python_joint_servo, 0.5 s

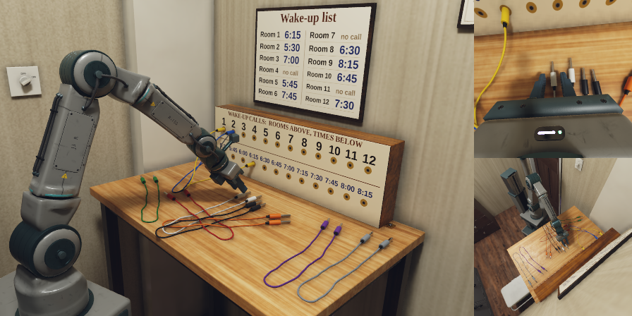R joints 8 16 -11 116 16 9 -15, 603 -176 39, 62 -21 -76, -31 -95 1, 29. Torso joints 304. Camera -378 -719 497, 83 47 -31, 49 -87 2
arm.servo_j([0.140, 0.273, -0.195, 2.021, 0.288, 0.151, -0.268])
arm.gripper.move(0.029)
torso.move(0.304)

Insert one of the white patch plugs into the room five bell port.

arm.servo_j([0.207, 0.312, -0.117, 2.045, 0.319, 0.082, -0.306])
arm.gripper.move(0.000)
